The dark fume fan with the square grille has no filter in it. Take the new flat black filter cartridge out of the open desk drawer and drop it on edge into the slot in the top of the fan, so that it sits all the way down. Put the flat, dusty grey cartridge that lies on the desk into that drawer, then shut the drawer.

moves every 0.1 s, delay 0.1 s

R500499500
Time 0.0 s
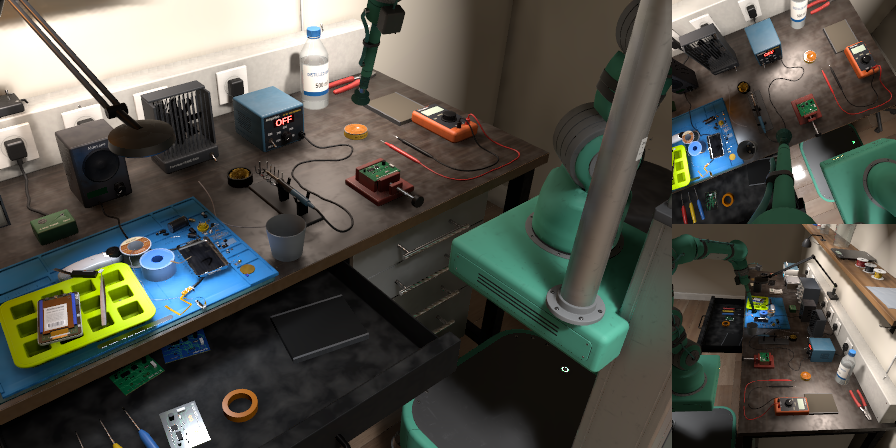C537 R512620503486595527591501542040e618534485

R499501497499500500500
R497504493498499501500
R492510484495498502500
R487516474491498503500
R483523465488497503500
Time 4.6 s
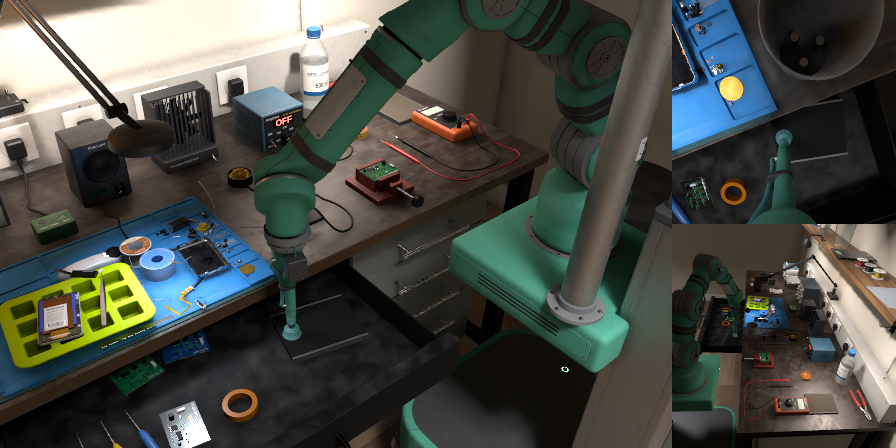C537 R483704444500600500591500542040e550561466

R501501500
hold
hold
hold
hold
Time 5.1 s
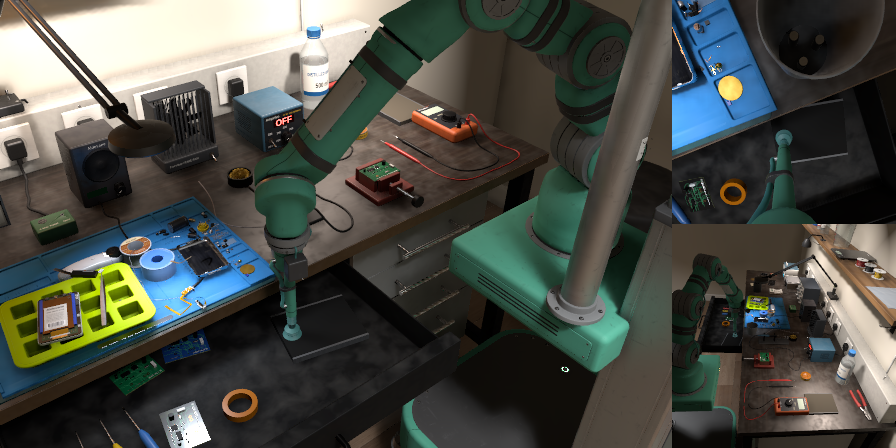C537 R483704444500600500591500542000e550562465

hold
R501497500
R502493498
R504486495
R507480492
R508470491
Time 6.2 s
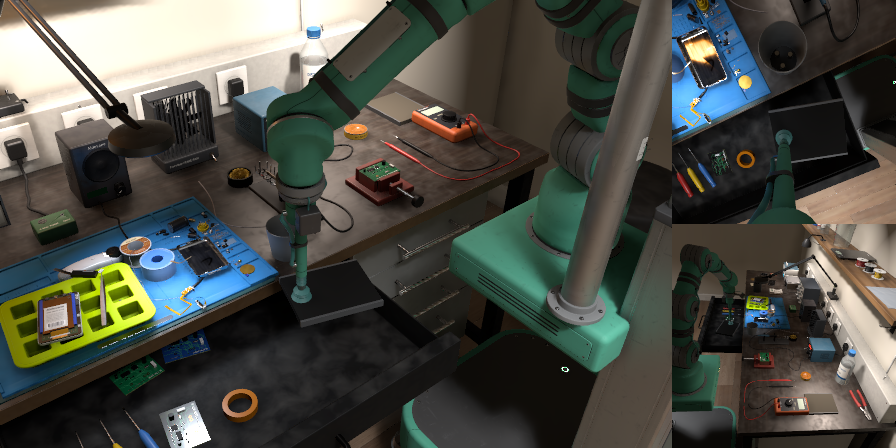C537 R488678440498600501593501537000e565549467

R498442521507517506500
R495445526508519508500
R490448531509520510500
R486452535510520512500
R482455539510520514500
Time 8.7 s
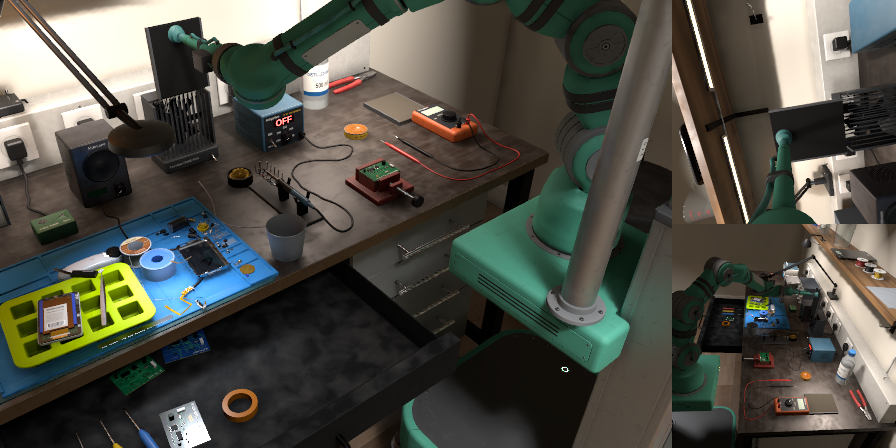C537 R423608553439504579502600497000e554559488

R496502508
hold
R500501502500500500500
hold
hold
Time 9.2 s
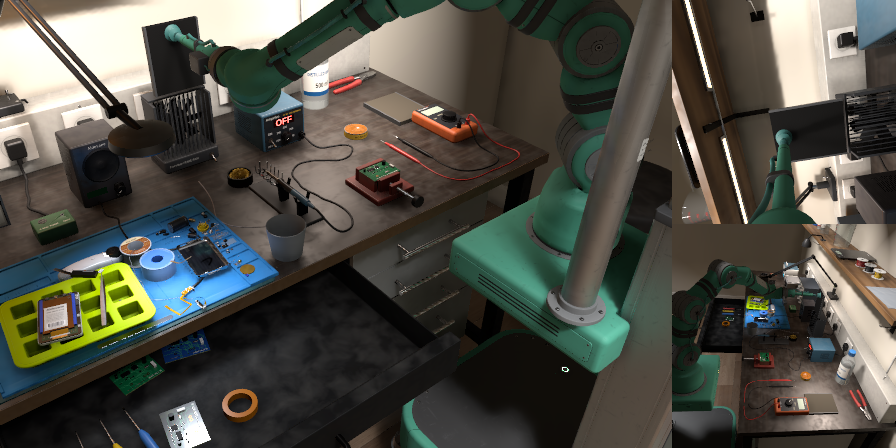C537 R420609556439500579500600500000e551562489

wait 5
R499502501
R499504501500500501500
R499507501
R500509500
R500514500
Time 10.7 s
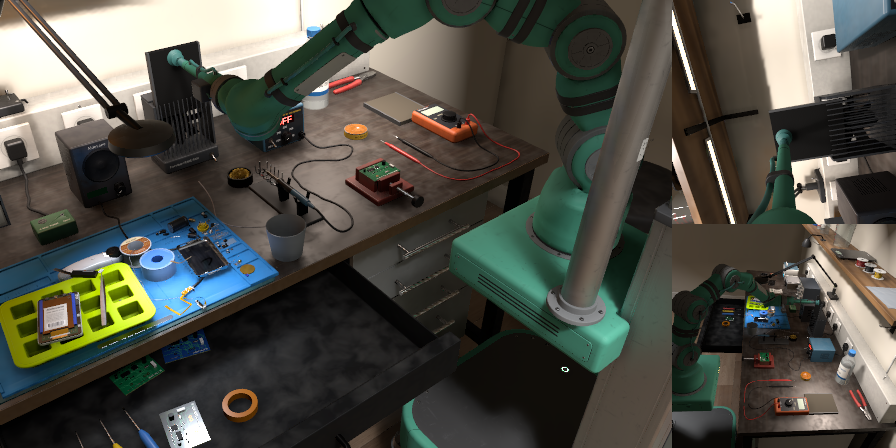C537 R420623556439500579500600500000e545569490

R500529501
R501524502
R501515501
R500508501
R500503501
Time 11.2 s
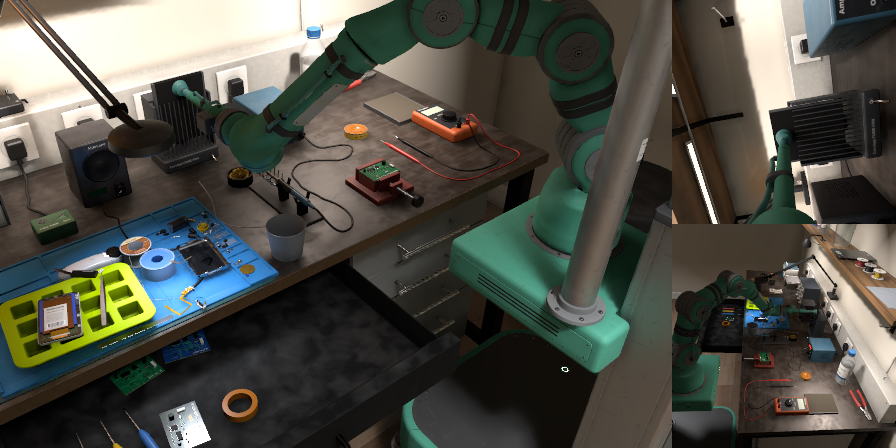C537 R420638556439500579500600500000e540576490

hold
hold
R500500502500500500530
hold
hold
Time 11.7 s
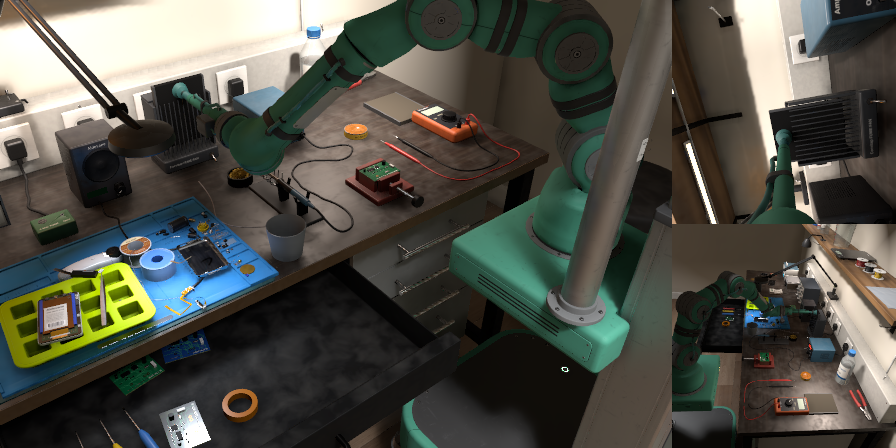C537 R420639556439500579499600500000e540577490

hold
hold
hold
R501498500
R503497497
R506495494
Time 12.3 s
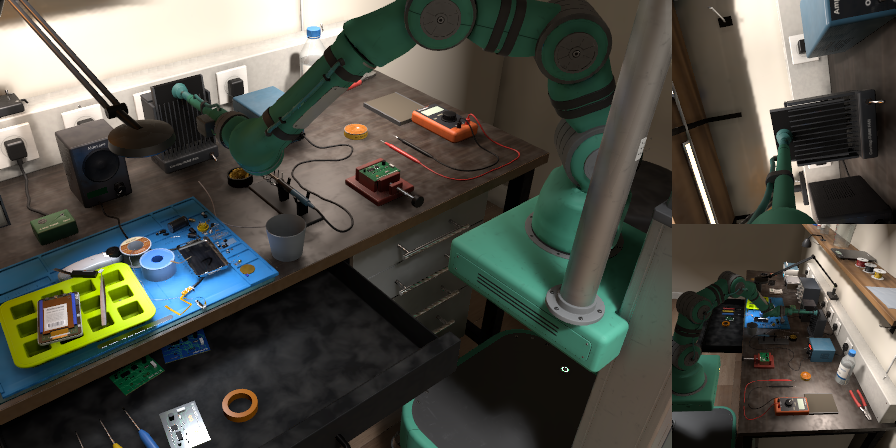C537 R420639556439500579500600500040e540577490

R512492490499500499500
R518490488498500496500
R526484491496502492500
R533481498494503489500
R540481506492504485500
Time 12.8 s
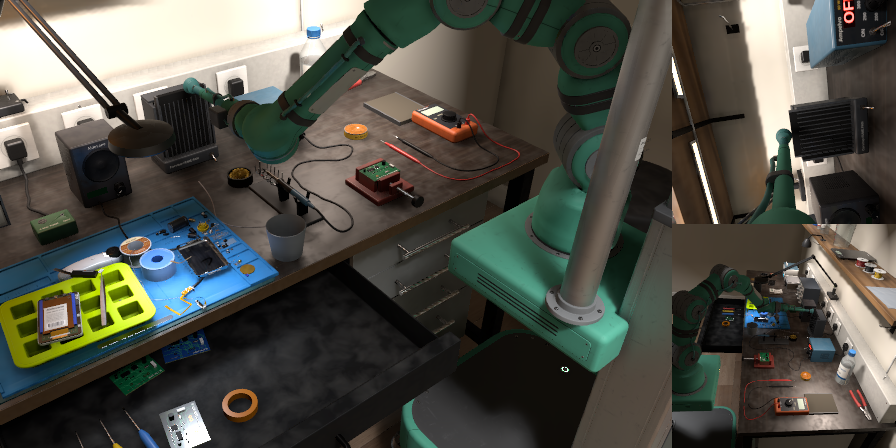C537 R430634551440508580508600496040e548568487

R547483514490505483500
R552486520489506483500
R555490524489506484500
R556495526489507485500
R556498528489507486500
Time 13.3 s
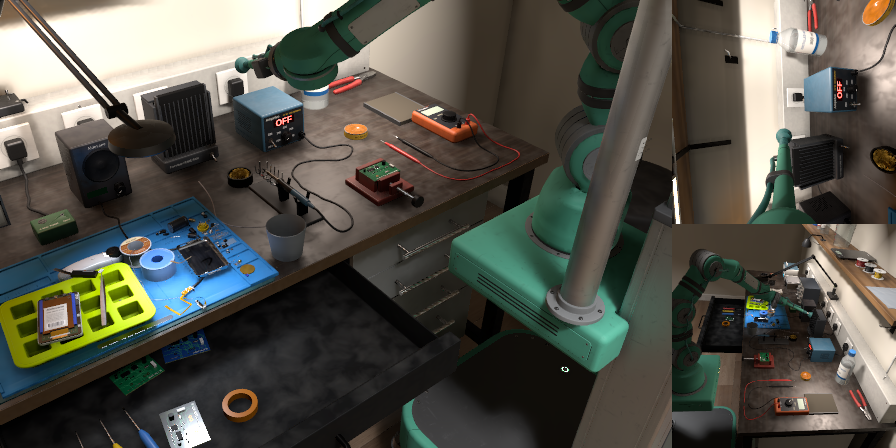C537 R454627559452536580533592479040e572548489

R556502529488507487500
R557504531488508489500
R557507532488508490500
R557510533488509490500
R557512534487509490500
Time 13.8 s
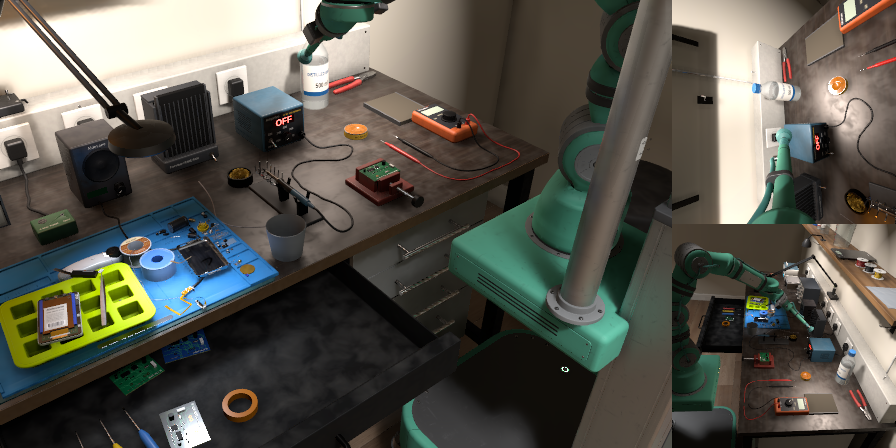C537 R485628575472561574547576455040e589539491

R556514535487508491500
R553516536487508493500
R551519535486508494500
R547521534486506496500
R544523534486505499500
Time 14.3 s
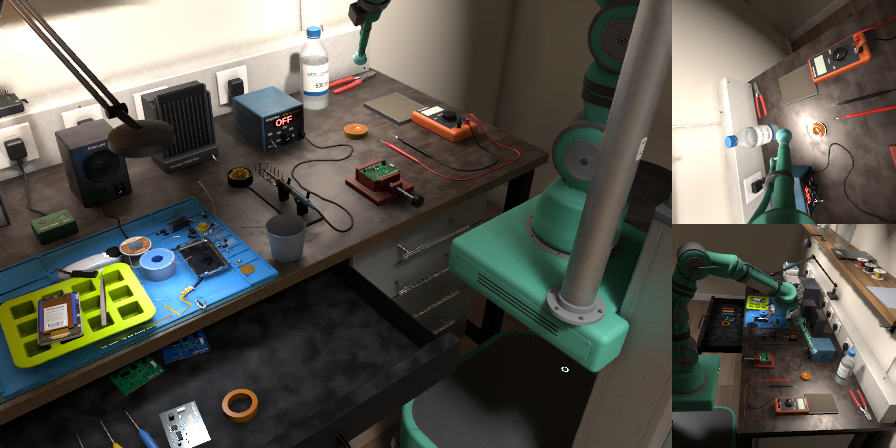C537 R517638596493582556548552429040e593537497

R539525533486504501500
R535528532485502503500
R530531532485501503500
R526534532485500502500
R519537528486499500500
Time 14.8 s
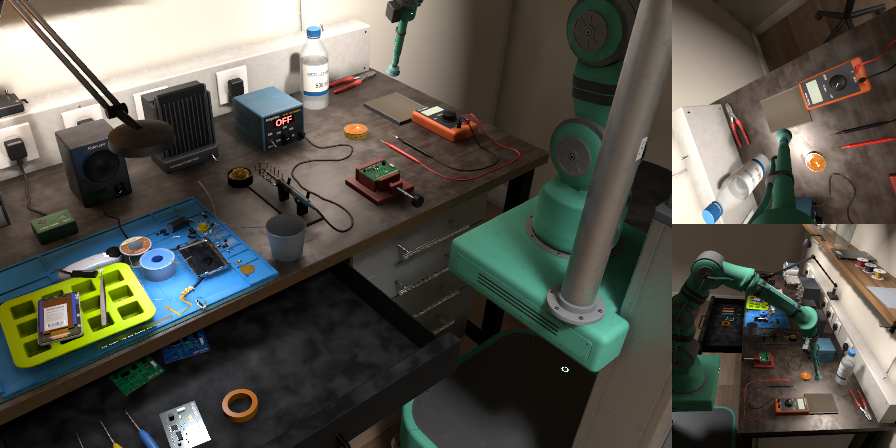C537 R535652612491594534542534416040e591541513

R512536524489499499500
R505532518493499499500
R502527512497500499500
R499518506500500499500
R499510502
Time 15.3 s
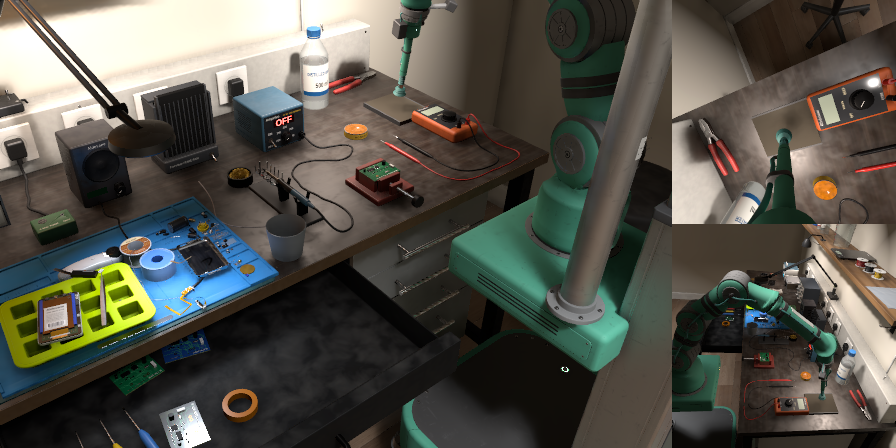C537 R541672624492599515544517412040e586552535

R499504501
hold
hold
R501498499
hold
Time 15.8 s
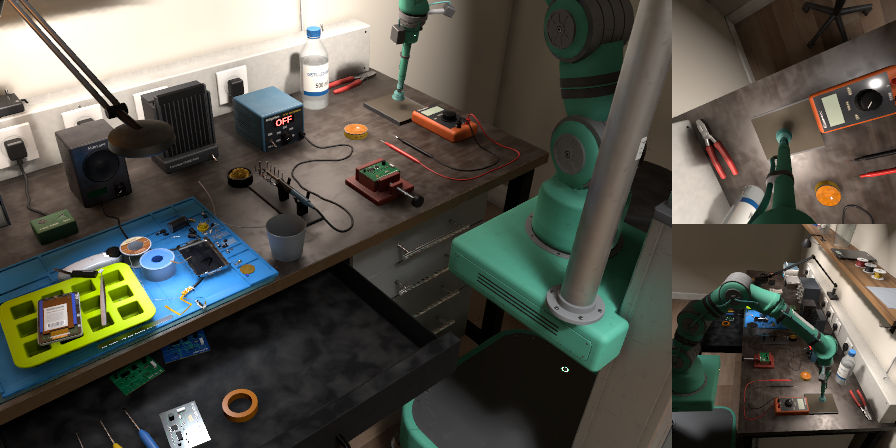C537 R541674625492598516544517412040e585553536

hold
R500498499
R500498498
hold
R501499499
hold
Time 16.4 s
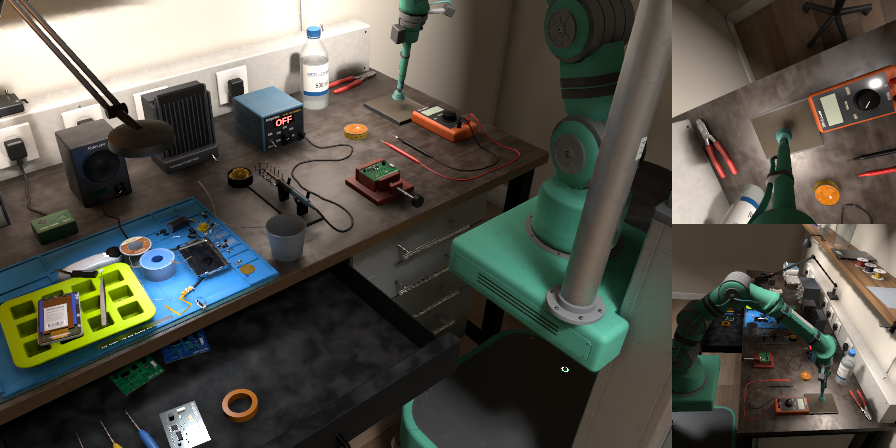C537 R541674624492598516544518412040e585553536

hold
R500503500
R500507501
R499512502
R499514502
R500513501
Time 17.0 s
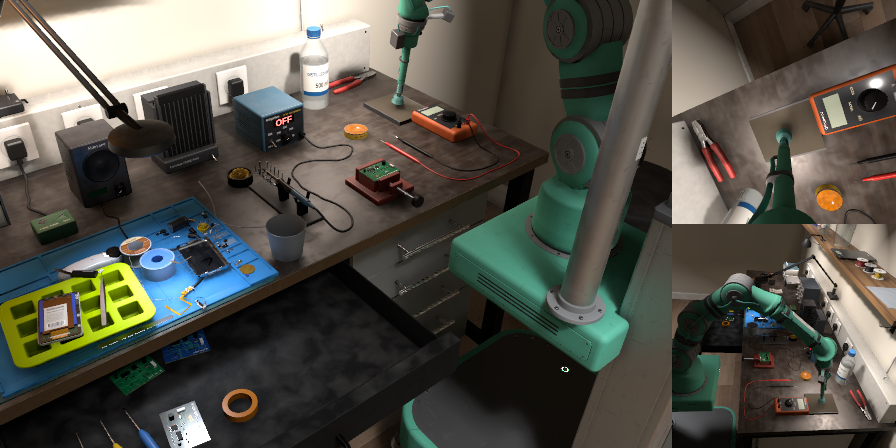C537 R541678625492598516544517412040e584554537

R500509501
hold
hold
hold
R501500499500500500460
R501501499
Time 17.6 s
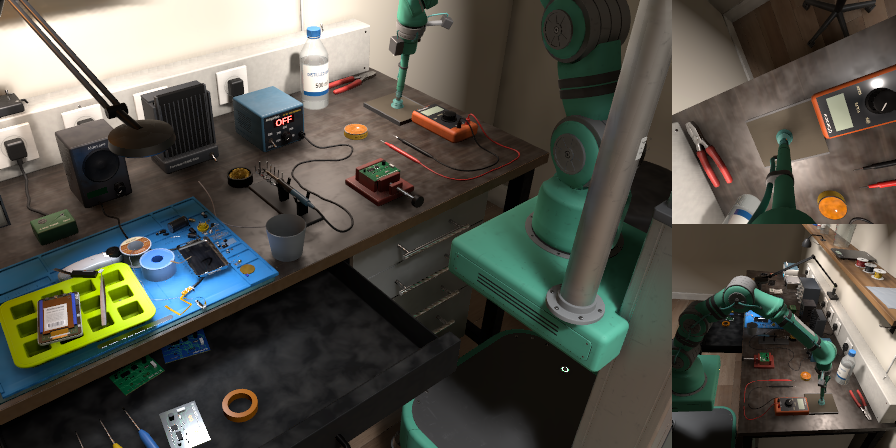C537 R540681625492598516544517412040e583556539

hold
hold
hold
hold
hold
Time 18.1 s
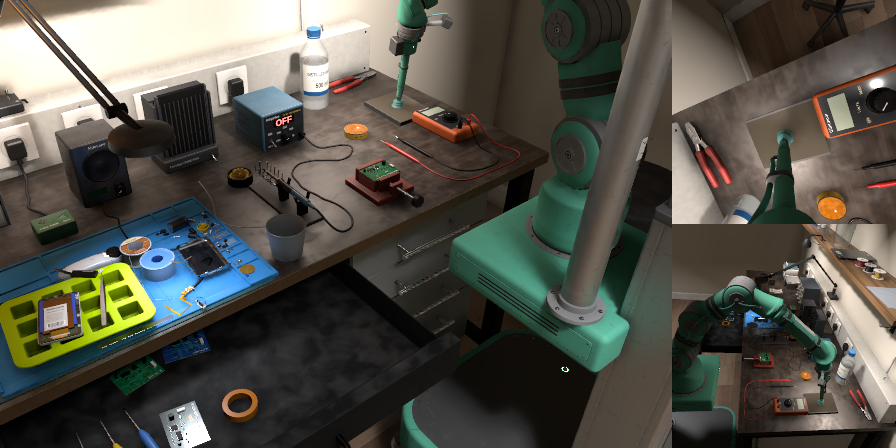C537 R541681625493599515544517412000e583556539

hold
R499496502500500501500
R498490503
R498479503501500501500
R497470500502500501500
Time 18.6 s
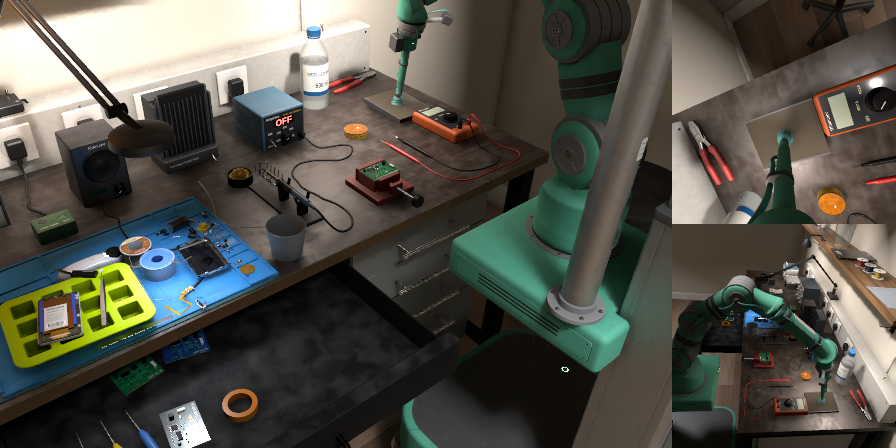C537 R540678625492599515544517412000e583556539

R494463493505498502500
R491460485507497503500
R487462478509496505500
R484468472510495506500
R480472466510493507500
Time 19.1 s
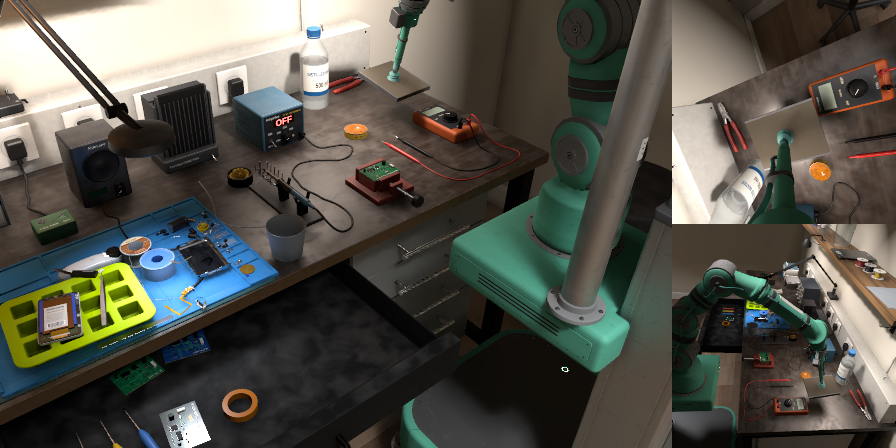C537 R535658618485595527547531417000e589546524

R476474462511492508500
R474478458511491508500
R471480453509489507500
R469482449507488506500
R469485447504488505500
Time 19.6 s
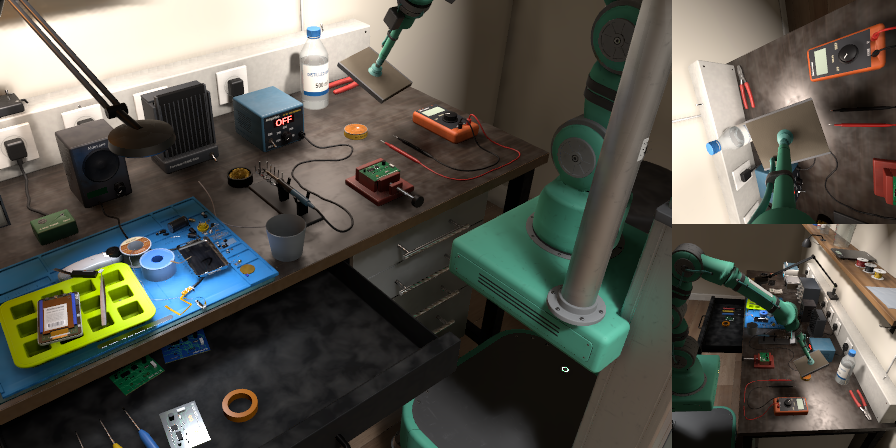C537 R523646597469586541553551432000e599537499

R470487445502487504500
R471488444500486502500
R473490443499486501500
R474492442499486500500
R476494441499486500500
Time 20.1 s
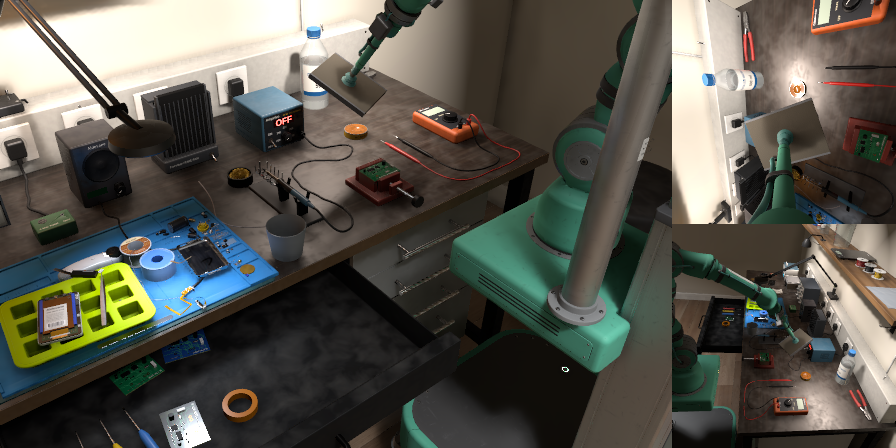C537 R506639563455582535566557451000e609535485

R478495440499486500500
R480496439499485500500
R481498439498485500500
R483500439498485500500
R486502438499484500500
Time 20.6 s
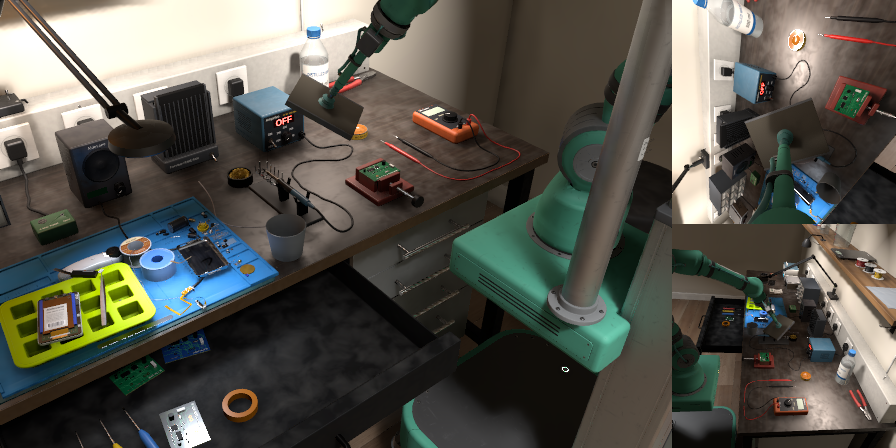C537 R495636530448582522577557470000e616535482

R489503436499484500500
R490504435499484499500
R492507436498484498500
R495510436498484498500
R497512437499485496500
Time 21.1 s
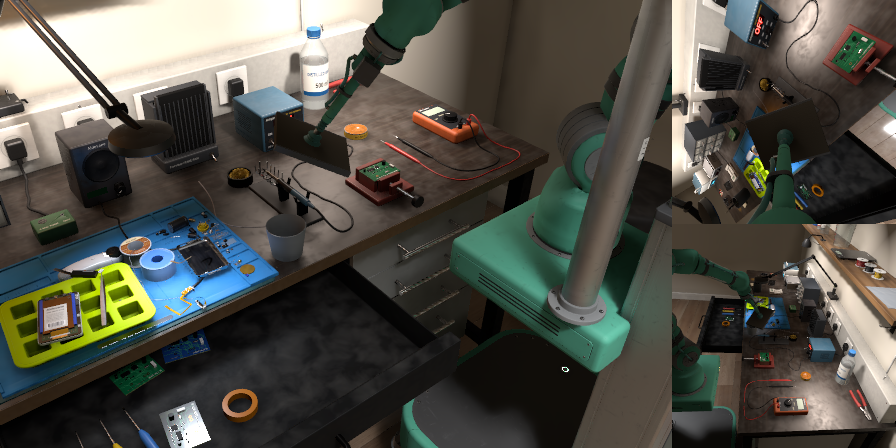C537 R489639495446584506583555493000e618535484

R499514438499485494500
R501518439499485491500
R503522441500485489500
R505527444501486487500
R507532448502487487500
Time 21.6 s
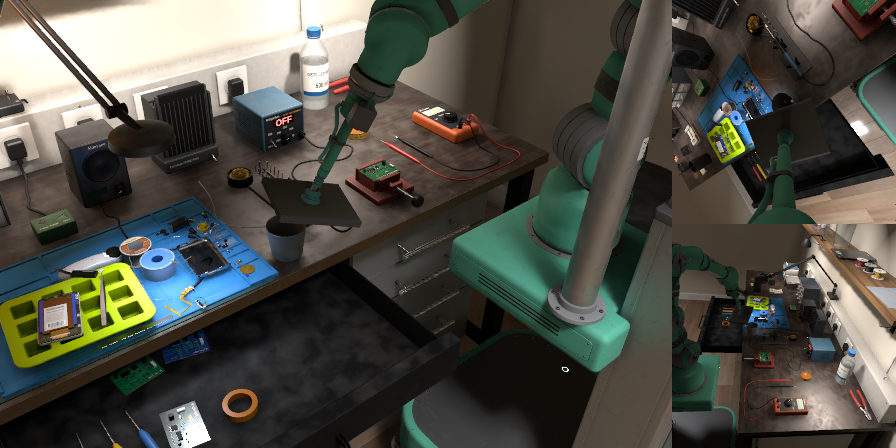C537 R490647465457590495589543515000e607535484

R509538453502489487500
R510544461502490488500
R510549469502492490500
R509552478501494494500e464513481
R507552487500496497500e469514483
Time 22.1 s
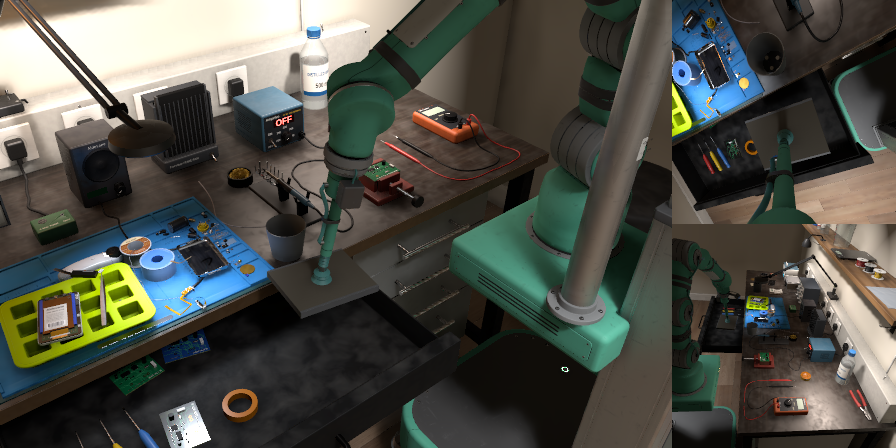C537 R496672440483598494592518536000e584540474

R504551494500498499500e472516486
R502548498e474517488
R501541500e478516490
R500531500e483513493
R500522501e488510495
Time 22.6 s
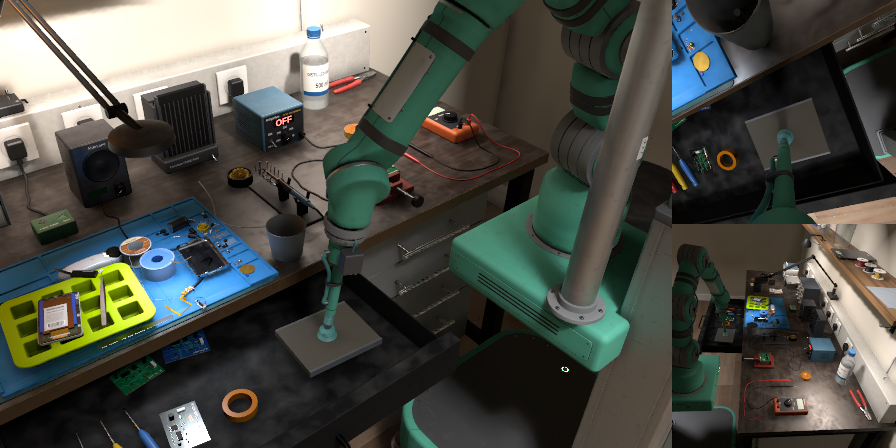C537 R497696437485599494591516538000e567549466

R500514501e492507497
R500507500e496504498
R500503500e498502499
hold
R500502500
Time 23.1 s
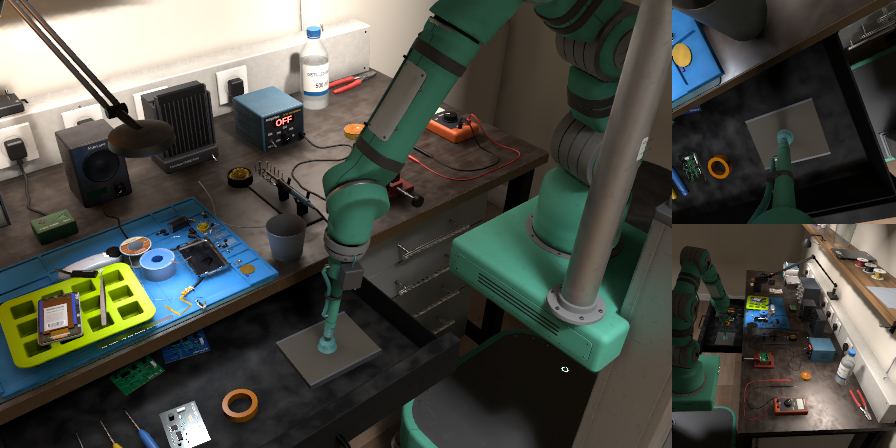C537 R497703437485599495591516538000e563552464

hold
hold
R500502501499500500530
hold
hold
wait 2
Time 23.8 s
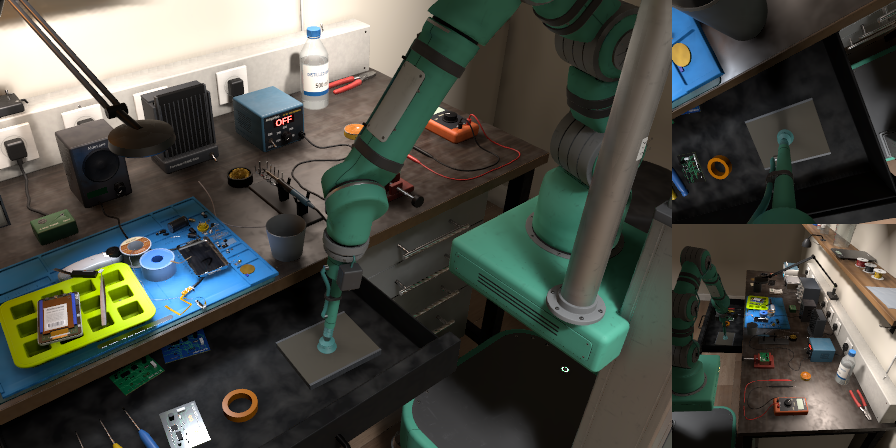C537 R497704437486599495591515538040e563552464

hold
R501497501
R501494501
R501487500499500501500
R502478498499499502500
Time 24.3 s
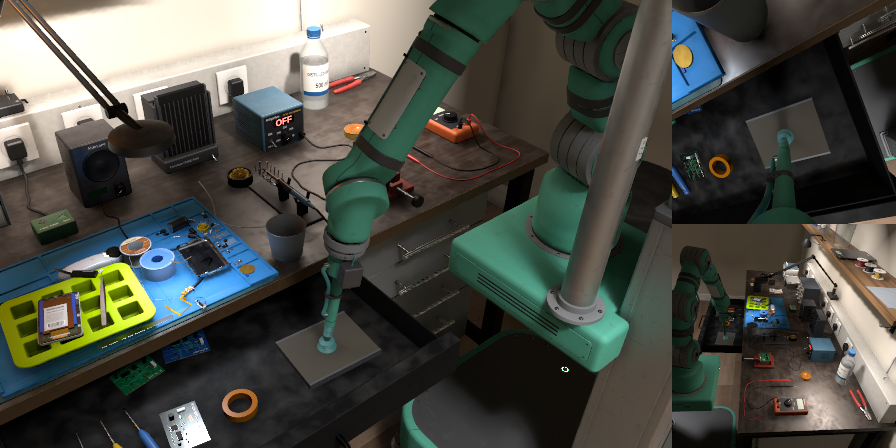C537 R497703437485599494591516538040e564552465

R504469493499498503500
R508464486498496504500
R511464478496494506500
R515467468495492508500
R518473461495491508500
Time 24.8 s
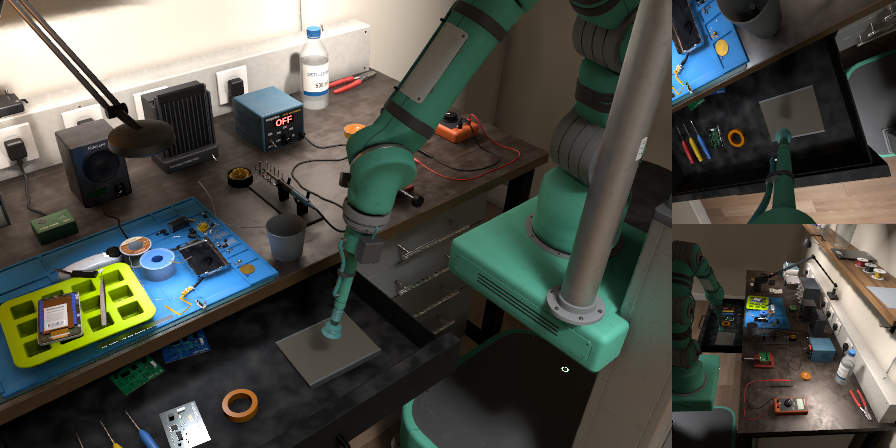C537 R501685429477597488586526544040e577544468

R519479456495489508500
R519487453494488508500
R520496452493488509500
R519504456492489509500
R516511464492491507500
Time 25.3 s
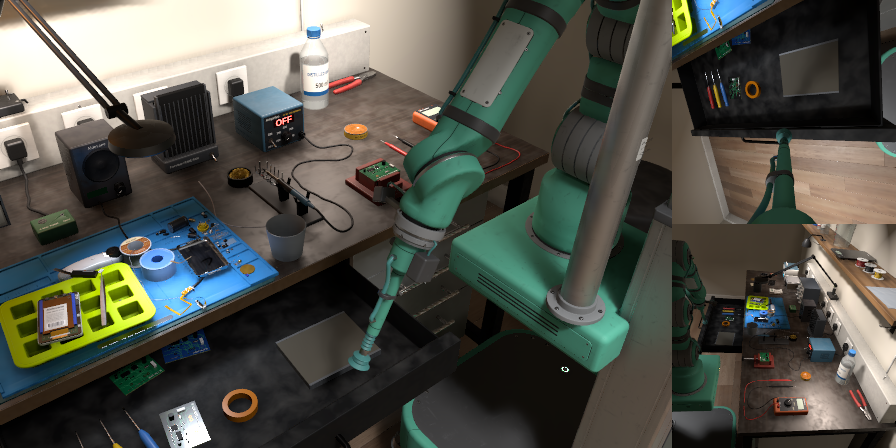C537 R511679403465590473569544557040e590541468

R512519473493494506500
R509527482495496505500
R507530489496498503500
R504529494497499502500
R503525498
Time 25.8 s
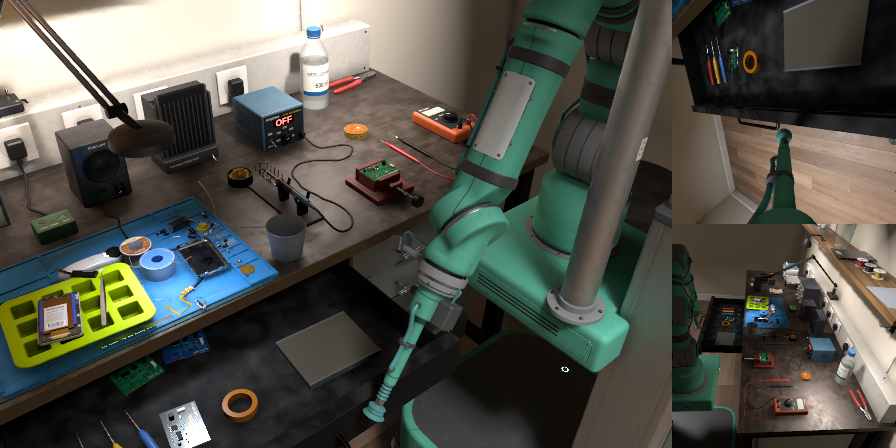C537 R515692393460583462560555558040e585547460

R501517500
R500509501
hold
hold
hold
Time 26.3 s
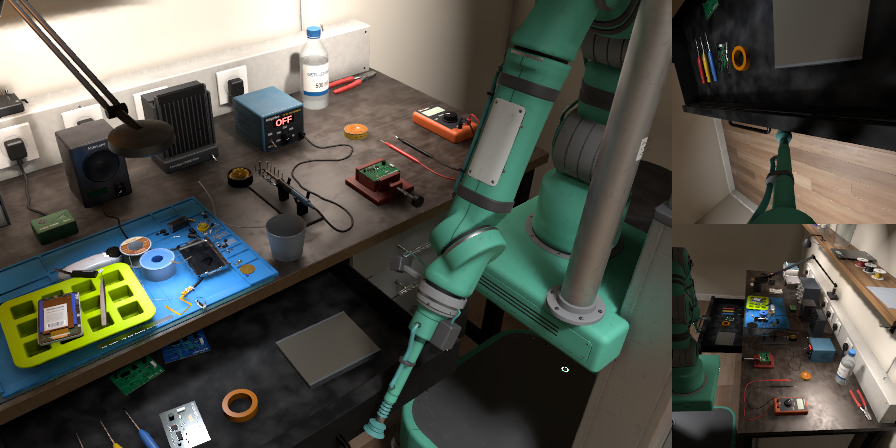C537 R516699392460583461560556557040e580551455

R501499501
hold
R500499502
R498498503500501500500
R494498507500502500500
R489498514500504500500
R485498520500505500500
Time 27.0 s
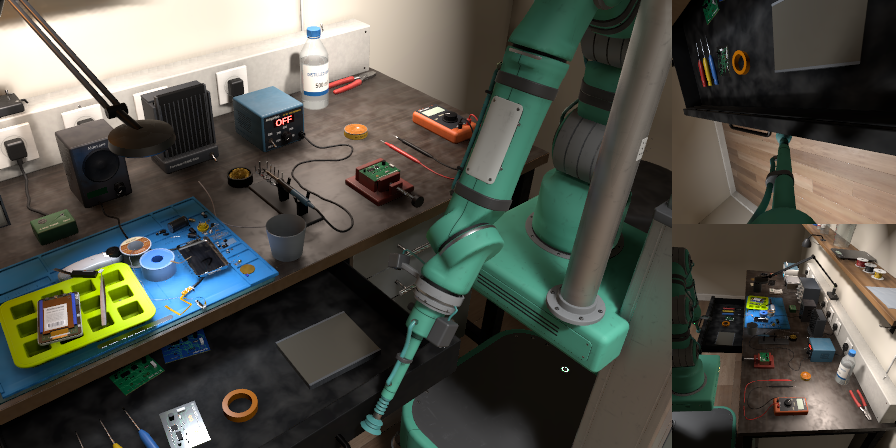C537 R514699395459583462561556556040e580551456

R481499526500507500500
R476499531500508500500e491499508
R476500533500509500500
R476500533500509500500
R476500533500508500500
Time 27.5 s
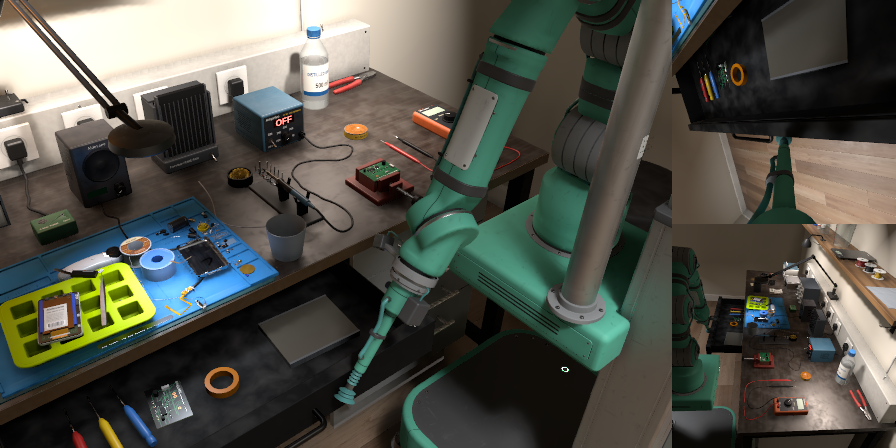C537 R503698408454583468568556547040e577551460

R477499532500508500500
R478499530500508500500
R479500529500508500500
R480500528500507500500
R482499526500507500500
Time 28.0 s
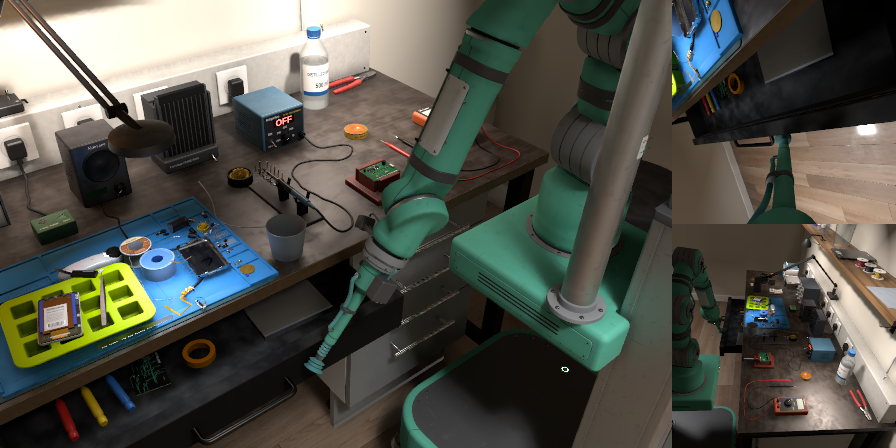C537 R492698423450583474574556538040e573551465

R483499524500506500500
R485500523500506500500
R486500521500505500500
R487500520500505500500
R488499519500505501500
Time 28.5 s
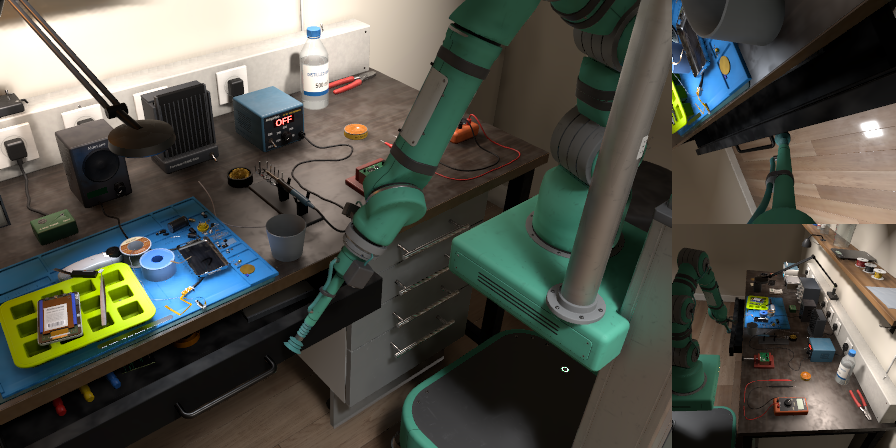C537 R483699434448583479577556530040e569552468

R490499517500504500500
R491500515500503500500
R492500514500503500500
R493499512500503500500
R494499511500503500500
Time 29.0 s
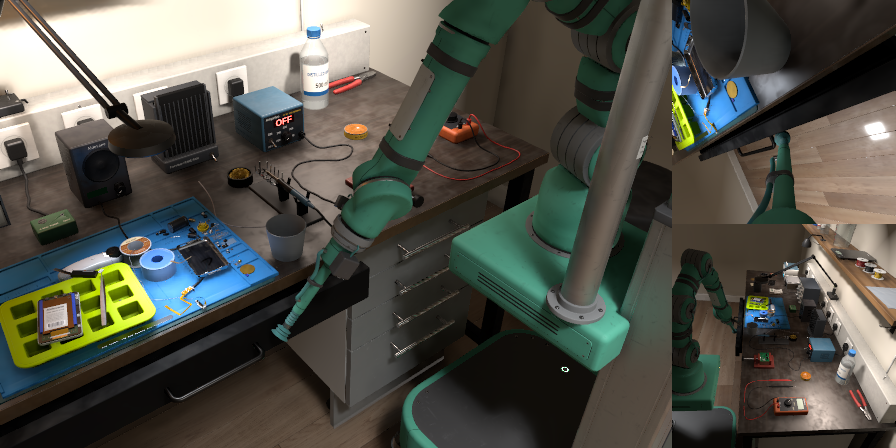C537 R478698441447583483579556526040e567553470

R495499509
R496500508500502500500
R497500508
R498500507
R498500507500501500500
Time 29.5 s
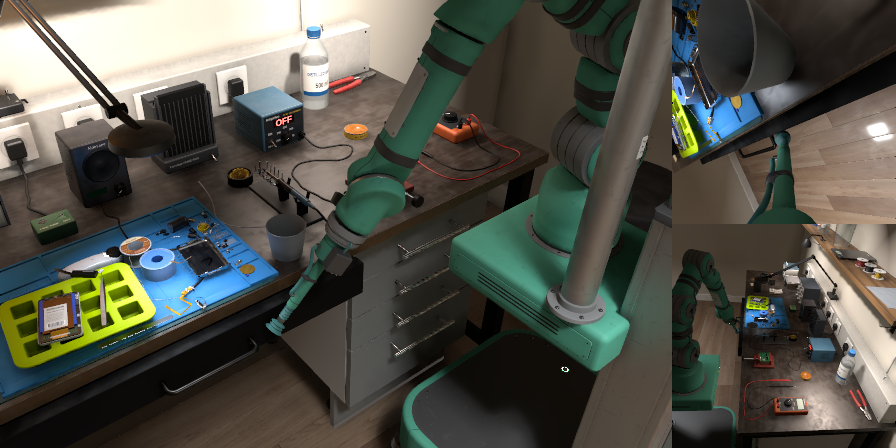C537 R476698444446583484579556524040e566553471

R498500506
R499500505
R499499505
hold
hold
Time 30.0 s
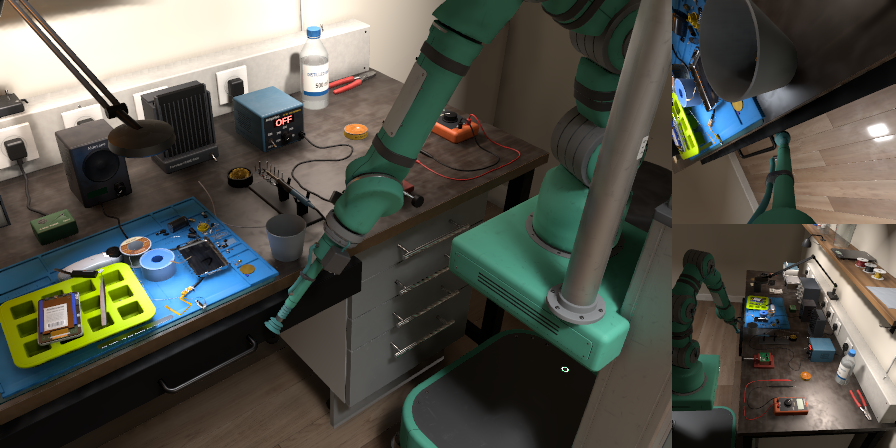C537 R475698445446583484579556524040e565553471

R502497501
R505494496500500500500
R509488489500497500500
R512481483500496500500
R512469484500496500500
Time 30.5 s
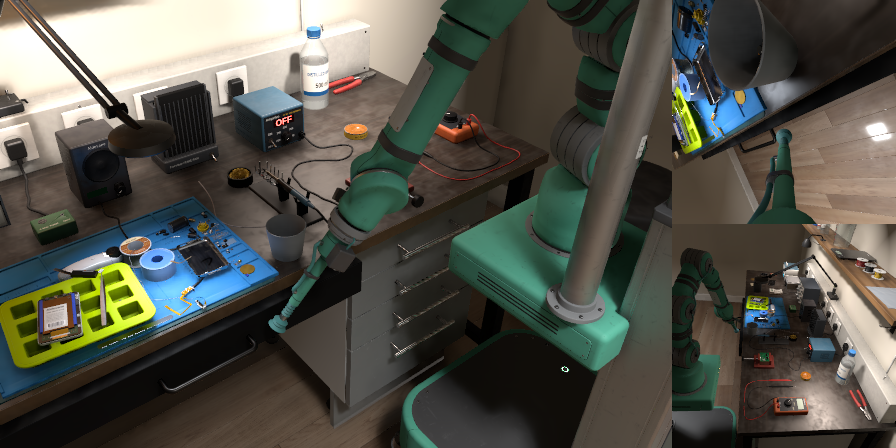C537 R477695442446583483579556525040e568552471

R510458487499497500500
R507453492
R504453496500499499500
R501462498
R501475499
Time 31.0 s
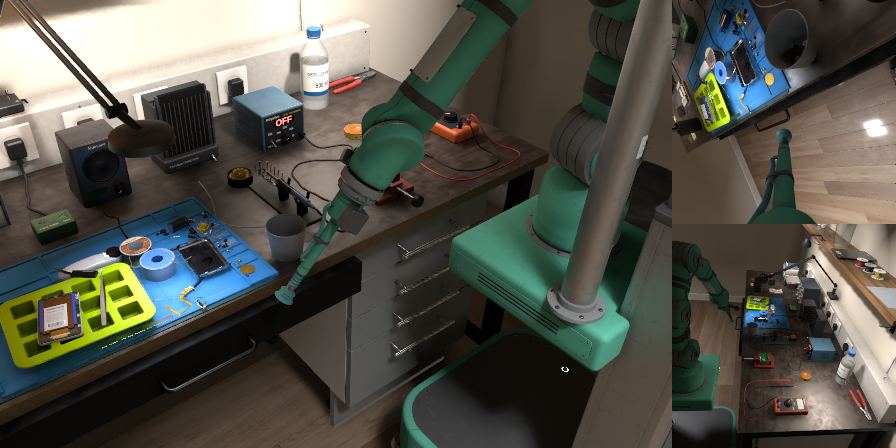C537 R481675437447583481578556528040e584542475

R500488500
hold
hold
hold
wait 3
R500499502
